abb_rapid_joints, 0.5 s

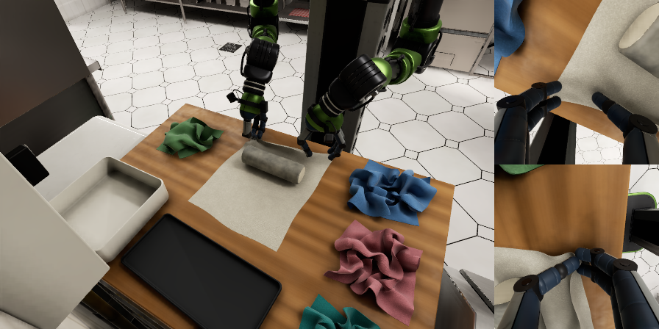R joints -27 -18 124 -18 -71 -152, 382 -103 15, -1 0 -100, -100 1 1, 0, tips 0 -5 141, 12 6 144, -12 6 144. L joints -12 -14 124 31 -86 129, 380 102 29, -1 3 -100, 39 -92 -3, 40, tips 0 29 146, 12 -28 147, -12 -28 147. Torso joints 686. Base. Camera 960 251 600, -57 -39 -72, -50 87 -7
T_ROB_R: MoveAbsJ [-26.8,-17.7,124.1,-17.8,-71.2,-152.2], vmax, fine, tool0;
T_ROB_R: g_MoveTo 0.0;
T_ROB_R: Set_thumb [0.0,-4.7,140.6];
T_ROB_R: Set_index [11.5,6.4,143.7];
T_ROB_R: Set_middle [-11.5,6.0,143.7];
T_ROB_L: MoveAbsJ [-12.3,-14.1,123.6,30.6,-85.7,129.3], vmax, fine, tool0;
T_ROB_L: g_MoveTo 40.4;
T_ROB_L: Set_thumb [0.0,29.4,145.6];
T_ROB_L: Set_index [11.5,-28.0,146.9];
T_ROB_L: Set_middle [-11.5,-28.1,146.6];
Set_torso [686.0];
Set_base [0.0,0.0,0.0];

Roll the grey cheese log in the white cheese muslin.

T_ROB_R: MoveAbsJ [-26.8,-17.7,123.9,-17.9,-71.1,-152.2], vmax, fine, tool0;
T_ROB_R: Set_thumb [0.0,10.4,132.1];
T_ROB_R: Set_index [11.5,-7.5,136.7];
T_ROB_R: Set_middle [-11.5,-7.4,137.3];
T_ROB_L: MoveAbsJ [-15.1,-16.1,125.3,21.2,-76.5,147.0], vmax, fine, tool0;
T_ROB_L: g_MoveTo 41.9;
T_ROB_L: Set_thumb [0.0,29.8,145.6];
T_ROB_L: Set_index [11.5,-28.4,146.9];
T_ROB_L: Set_middle [-11.5,-28.6,146.6];
Set_base [0.1,-0.1,0.0];
